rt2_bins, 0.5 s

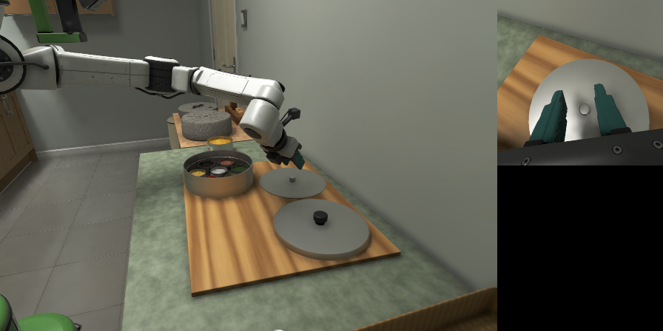R 988 61 80, 56 43 -71, 60 -80 0, 37. Base. Camera 708 -684 429, 18 89 -41, 98 -20 -2

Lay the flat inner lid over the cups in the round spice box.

0 128 128 104 128 128 128 154 128 128 128
